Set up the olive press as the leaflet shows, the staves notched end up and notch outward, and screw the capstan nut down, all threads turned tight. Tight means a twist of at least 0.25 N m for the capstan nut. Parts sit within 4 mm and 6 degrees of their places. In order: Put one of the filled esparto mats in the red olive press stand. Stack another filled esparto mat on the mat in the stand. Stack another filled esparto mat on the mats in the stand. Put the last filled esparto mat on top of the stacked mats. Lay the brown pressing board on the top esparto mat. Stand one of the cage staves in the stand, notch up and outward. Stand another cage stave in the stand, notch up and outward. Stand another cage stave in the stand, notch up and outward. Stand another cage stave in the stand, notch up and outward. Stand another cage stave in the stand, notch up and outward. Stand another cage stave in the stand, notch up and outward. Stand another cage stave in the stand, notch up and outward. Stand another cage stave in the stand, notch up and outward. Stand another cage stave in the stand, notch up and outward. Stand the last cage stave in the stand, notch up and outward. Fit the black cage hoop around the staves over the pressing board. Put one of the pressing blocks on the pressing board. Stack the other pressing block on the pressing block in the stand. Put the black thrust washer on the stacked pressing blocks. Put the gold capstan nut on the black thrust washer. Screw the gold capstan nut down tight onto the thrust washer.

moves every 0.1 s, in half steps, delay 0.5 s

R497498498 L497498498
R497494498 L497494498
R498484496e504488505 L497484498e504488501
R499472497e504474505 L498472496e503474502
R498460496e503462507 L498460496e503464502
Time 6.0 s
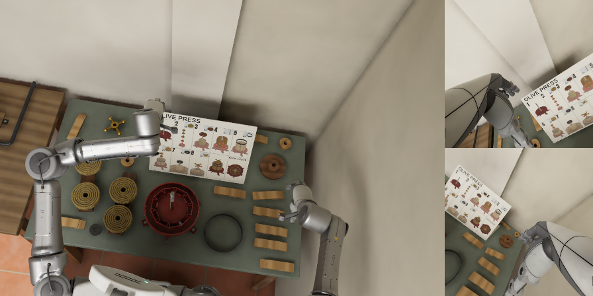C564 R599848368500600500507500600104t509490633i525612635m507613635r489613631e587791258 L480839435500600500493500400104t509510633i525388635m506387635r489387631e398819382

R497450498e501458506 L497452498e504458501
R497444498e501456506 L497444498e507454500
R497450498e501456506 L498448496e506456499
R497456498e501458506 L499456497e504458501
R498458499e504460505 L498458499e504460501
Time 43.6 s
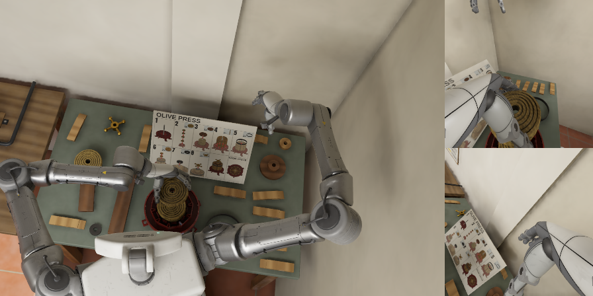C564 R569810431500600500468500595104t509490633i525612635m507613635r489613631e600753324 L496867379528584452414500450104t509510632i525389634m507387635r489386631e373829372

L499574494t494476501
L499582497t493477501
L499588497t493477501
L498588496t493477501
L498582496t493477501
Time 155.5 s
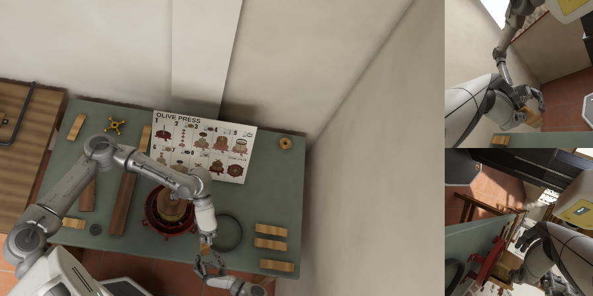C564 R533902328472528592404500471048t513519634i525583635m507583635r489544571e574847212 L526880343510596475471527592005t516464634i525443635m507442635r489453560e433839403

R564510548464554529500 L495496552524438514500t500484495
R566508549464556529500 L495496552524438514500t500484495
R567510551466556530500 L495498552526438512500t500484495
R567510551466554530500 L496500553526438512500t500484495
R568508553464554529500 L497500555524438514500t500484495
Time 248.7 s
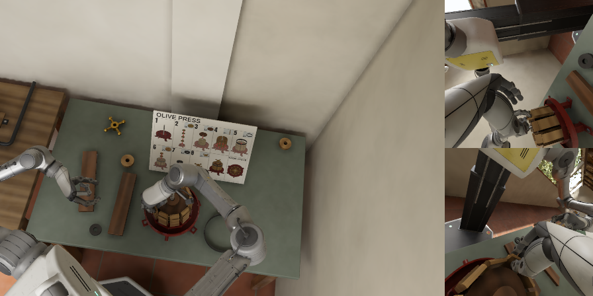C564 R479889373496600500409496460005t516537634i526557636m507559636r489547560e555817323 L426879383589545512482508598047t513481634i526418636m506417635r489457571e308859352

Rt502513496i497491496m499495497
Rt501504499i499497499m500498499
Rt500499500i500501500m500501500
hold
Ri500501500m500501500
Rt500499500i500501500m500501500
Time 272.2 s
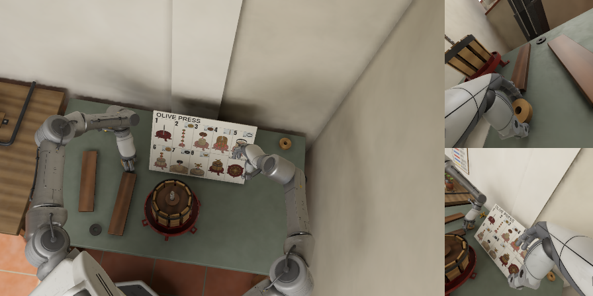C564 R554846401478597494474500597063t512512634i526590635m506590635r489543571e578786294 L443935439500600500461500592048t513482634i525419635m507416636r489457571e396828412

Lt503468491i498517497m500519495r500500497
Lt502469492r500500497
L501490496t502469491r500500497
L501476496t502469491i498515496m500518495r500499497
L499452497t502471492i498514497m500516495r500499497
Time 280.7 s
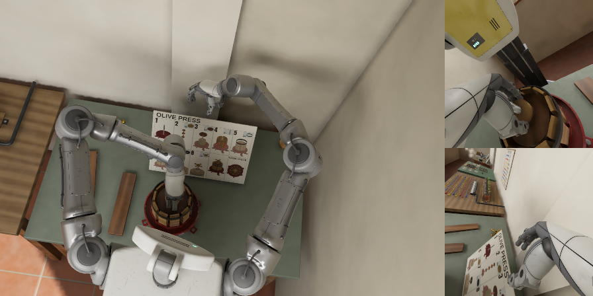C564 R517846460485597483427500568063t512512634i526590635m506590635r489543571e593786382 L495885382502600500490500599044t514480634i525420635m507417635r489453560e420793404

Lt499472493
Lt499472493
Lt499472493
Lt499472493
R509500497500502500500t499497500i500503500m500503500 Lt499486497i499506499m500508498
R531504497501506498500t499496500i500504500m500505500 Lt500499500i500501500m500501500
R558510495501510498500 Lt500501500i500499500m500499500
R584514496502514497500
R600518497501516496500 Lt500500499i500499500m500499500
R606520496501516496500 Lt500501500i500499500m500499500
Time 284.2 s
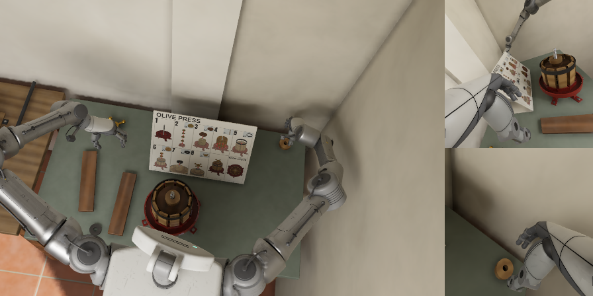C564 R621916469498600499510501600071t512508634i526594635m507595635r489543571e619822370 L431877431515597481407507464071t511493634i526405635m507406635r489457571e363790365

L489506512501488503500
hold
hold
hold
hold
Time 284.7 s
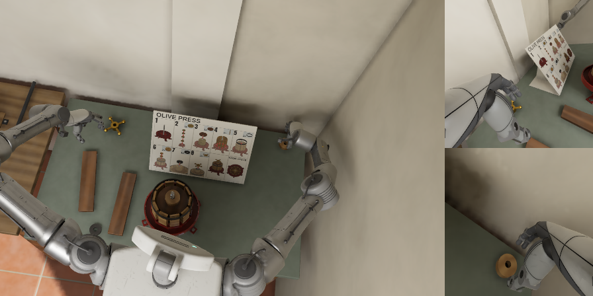C564 R621922470500600500512500599071t512508634i526594635m507595635r489543571e618825371 L411886446523596483439500420071t511493634i526405635m507406635r489457571e361791364

hold
R498498499
L502498497
hold
R498496496
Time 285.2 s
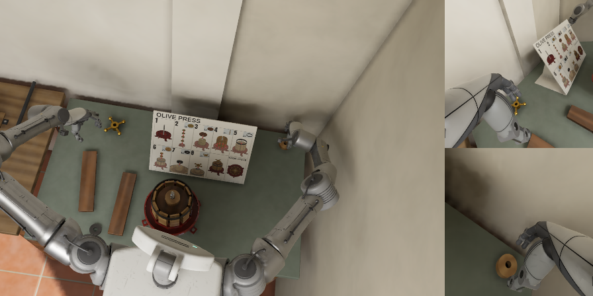C564 R621922470500600500512500599071t512508634i526594635m507595635r489543571e618825371 L411886446522596484440500420071t512493634i526405635m507406635r489457571e362791365

hold
R499500497
R499518497
R499536497 L501498498
R501550496
R499552497
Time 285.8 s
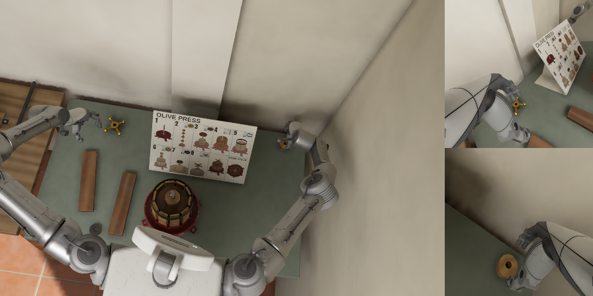C564 R621922470500600500512500599071t512508634i526594635m507595635r489543571e618825371 L411886446522596484440500420071t512493634i526405635m507406635r489457571e362791365

R499538497
R499520497
R501506496
hold
R499498497
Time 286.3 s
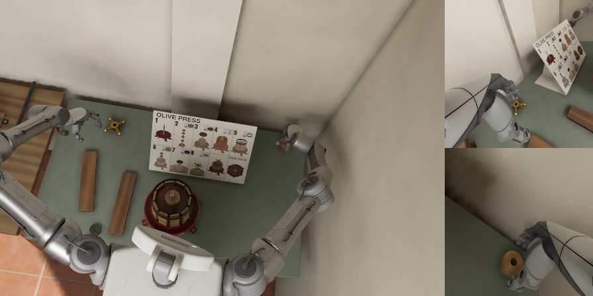C564 R621932470500600499512501599071t512508634i526594635m507595635r489543571e616835371 L411886446522596484440500420071t512493634i526405635m507406635r489457571e362791365

hold
Rt500503500i500497500m500498500
Rt501506500i500493500m500495500
Rt502509501i500490501m500491501
Rt502511501i500489501m500490501
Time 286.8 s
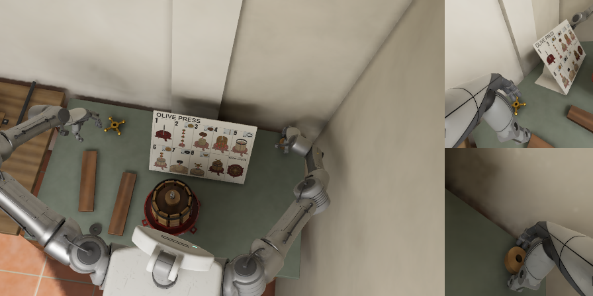C564 R621935470500600500512500599071t512508634i526594635m507595635r489543571e615838371 L411886446522596484440500420071t511493634i526405635m507406635r489457571e362791365

Rt502511500i500489500m500489500
Rt501509500i500495500m500493500
Rt500499499i499498499m500499499
Rt501512498i499494499m500495499r500501498
Rt502525494i498488497m500489496r500500497
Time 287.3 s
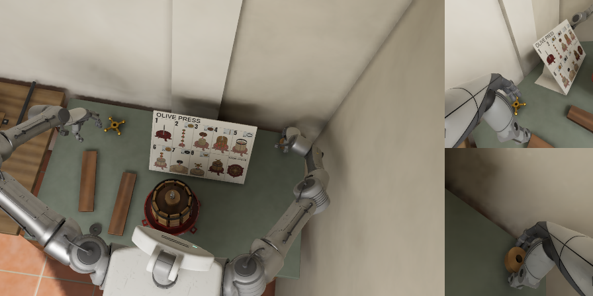C564 R621935470500600500512500599050t513518635i526583636m506585636r489543571e615838371 L411886446522596484440500420071t511493634i526405635m507406635r489457571e362791365

Rt503534491i498484497m500485496r500500497
Rt503532491r500500497
Rt503532491i498482496m500483495r500500497
R499494497t503532491r500500497
R499474497t502531491r500500497
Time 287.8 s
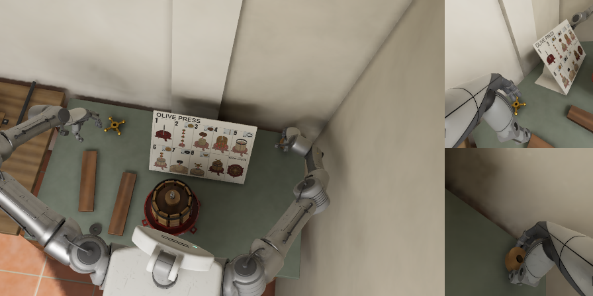C564 R621935470500600500512500599046t513520634i526580635m506583635r489544570e615838371 L411886446522596484440500420071t512493634i526405635m507406635r489457571e362791365

R499450497t502530492i498484497m500484496r500501497
R499420494500498500500t502528493i498485497m500485496r500501497
R494404487496492499500t502526493i498486497m500486496r500501497
R486406467486476493500t502525494i498487497m499487496r500501498
R474420445474458488500t501523495m499488497
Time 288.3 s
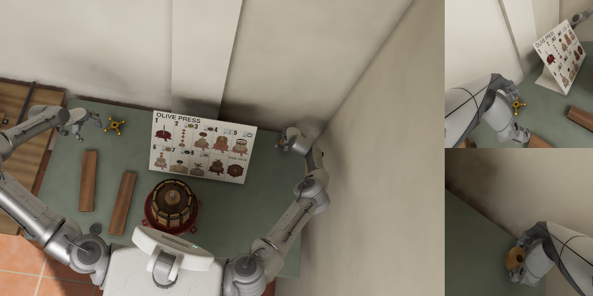C564 R621933470500600500512500599044t514520634i526579635m507582635r489543565e616836371 L411886446522596484440500420071t511493634i526405635m507406635r489457571e362791365

R467430430468446486500t501523495i498488498r500502499
R463434425466442487500t501522495
R462434424464440486500t501523495i498489498
R461434421464440486500t501523495
R458436422464442488500t501524495i498488498
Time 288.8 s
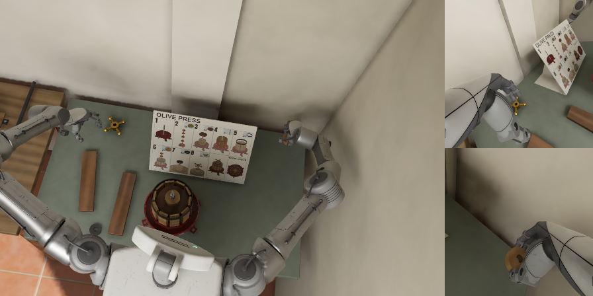C564 R618912463506599492495508600044t514520634i527579635m506582635r489545561e621813369 L411886446522596484440500420071t512493634i526405635m507406635r489457571e362791365

R453438423463446490500t501524495e489466502
R447440424464448493500t501524494i498488497e490474501
R444442425466448497500t501524495
R440444427467450500500t501524495
R435446428466454501500t501525494m501487496
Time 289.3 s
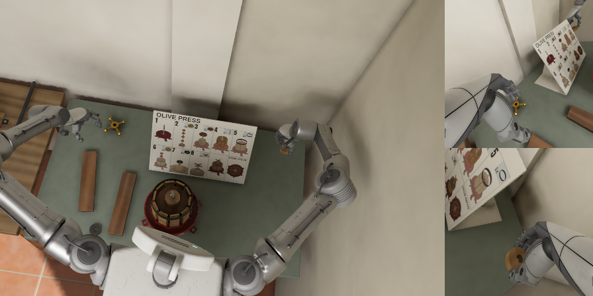C564 R609895442530592473450539577044t514520634i527579636m506582635r489547560e622796364 L411886446522596484440500420071t512493634i526405635m507406635r489457571e362791365

R429448429468456505500t501526494i498487498
R426450434470458509500t501526493i498487497
R422456436472462513500t501527493
R417460440477466516500t501526494
R412464444482470519500t501526494
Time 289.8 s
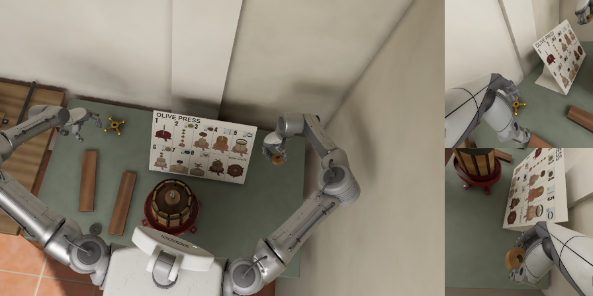C564 R595880423548581466425558533044t514520634i527579635m506582635r489547560e619787363 L411886446522596484440500420071t512493634i526405635m507406635r489457571e362791365

R409466449486474522500t501526494
R406472454491476525500t501526494
R402476459496480528500t501525494e485502516
R399482464502482530500t501525494
R398486469508486532500t502525495
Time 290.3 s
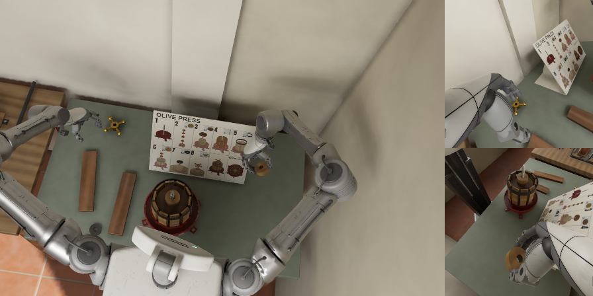C564 R574868407550580467414551493044t514520634i527579635m507582635r489547560e616782365 L411886446522596484440500420071t511493634i526405635m507406635r489457571e362791365

R398490473514488533500t502525495
R399494479518492534500t502525494
R398498480522494536500t502526494i497488498m500488497
R395500481522494536500t502526494
R398502476521496533500t502526494
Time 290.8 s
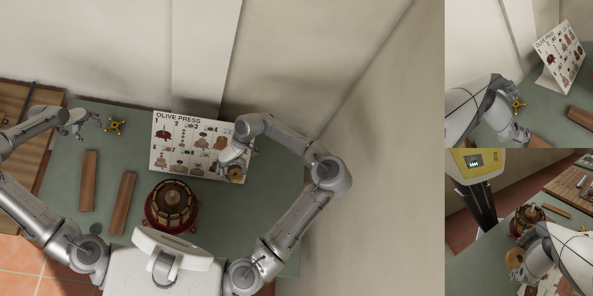C564 R547863397536590475408530476044t514520634i527578635m507582635r489547560e613782367 L411886446522596484440500420071t512493634i526405635m507406635r489457571e362791365

R400504470517496528500t502526494
R403506458511498519500t502525494
R409508449507500512500t502525494
R427506451t502525494
R447504460t502525494
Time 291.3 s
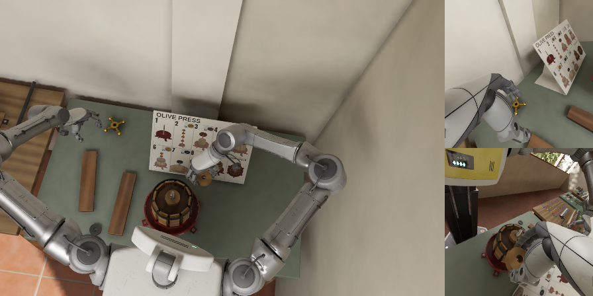C564 R518863393509599494404507473045t514520634i526579636m507582635r489547560e611787371 L411886446522596484440500420071t512493634i526405635m507406635r489457571e362791365

R474502478t502524494
Rt502524494
Rt502524495
Rt502524495
Rt502524495
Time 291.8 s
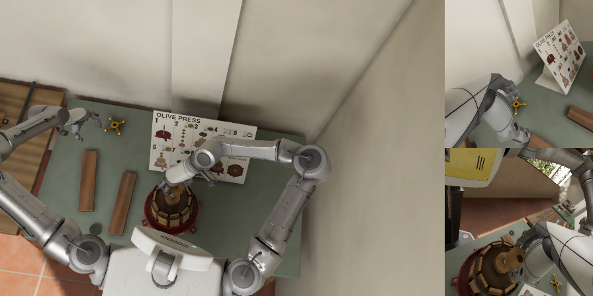C564 R497865382501600500404501472044t514520634i526579636m507582635r489547560e599785378 L411886446522596484440500420071t511493634i526405635m507406635r489457571e362791365

Rt502524495i498488497
R501502496t502524495
R502508494t502524494
R503514495t502525494
R502518497t502526494
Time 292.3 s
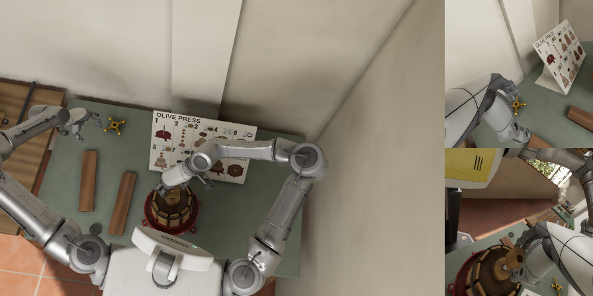C564 R496865382500600500404500472045t514520634i526579636m507582635r489547560e598785379 L411886446522596484440500420071t511493634i526405635m507406635r489457571e362791365

R501524498t502527493i498487497m500487496
R501532498t502527493
R502540497499500502500t502527493
R502546497t502527494
R502542497t502527494
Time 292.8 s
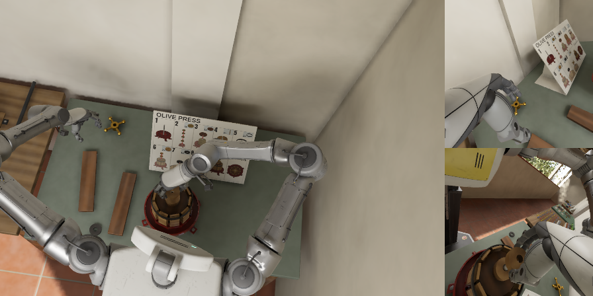C564 R496868381500600500404500472044t514520634i526579635m507582635r489547560e598786380 L411886446522596484440500420071t512493634i526405635m507406635r489457571e362791365

R502526497t502527494
R502510497t502526494m500487497
R502502497t502525495
Rt502524495i498488498m500488497
Rt502525495
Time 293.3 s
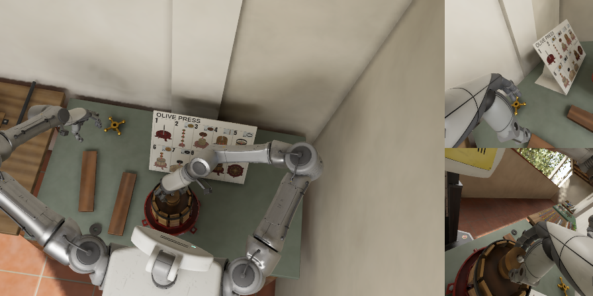C564 R496880381499600499404499472044t514520634i527579635m507582635r489547560e596793383 L411886446522596484440500420071t511493634i526405635m507406635r489457571e362791365

Rt502524495
Rt502524495
Rt502523495i498489497m500489497
R504500498t502522495
Rt502522495
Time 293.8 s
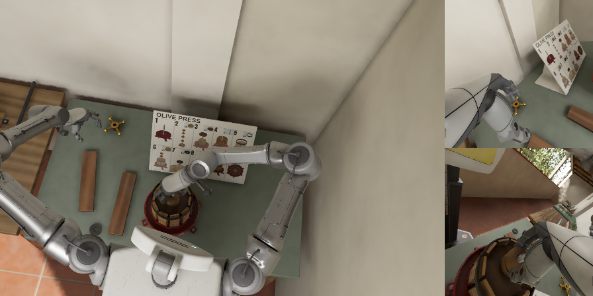C564 R496881381499600499404499472044t513520634i527578636m507582635r489547560e596794383 L411886446522596484440500420071t511493634i526405635m507406635r489457571e362791365

Rt502523495
Rt502526494i497487497m500487496
Rt502527493
Rt502521496i498490498m500490497 L502498494500502500500t500497500i500502500m500502500
Rt500507499i500497499m500497499 L505504477502512501500t501494500i500506500m500505500
Rt500499500i501500500m500501500 L507512457504528501500m500505500
Ri500501500 L509522429508546498500t500495500i500502500m500502499
Rt500499500 L511532407510560499500t501489500i500505500m500505499r500500498e479532481
Ri500501500m500501500 L512536398510566499500t500500501i500501500m500501500r500500501e484526485
